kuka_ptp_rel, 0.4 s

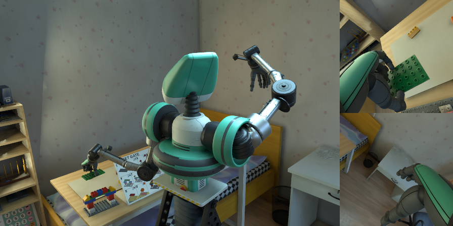R joints 120 16 -80 69 -99 95 -128, 528 -20 676, 0 0 -100, 100 0 0, 96, tips 15 -12 123, 21 106 124, 4 106 125, -13 107 122, -28 104 102. L joints -2 11 114 98 13 -76 -25, -120 700 171, 1 -1 -100, -3 -100 1, 34, tips 15 -13 111, 17 -78 108, 6 -45 63, -10 -43 56, -22 -42 51. Torso joints 445. Base. Camera -843 -712 971, 68 68 -27, 70 -71 -4

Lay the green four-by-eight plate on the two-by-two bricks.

R: PTP_REL {A1 0.03, A2 -0.18, A3 -0.02, A4 -0.19, A5 -0.01, A6 0.01, A7 -0.02}
L: PTP_REL {A1 0.20, A2 -10.94, A3 6.16, A4 7.94, A5 10.44, A6 -1.77, A7 -10.50}
L: GRIP(18.3)
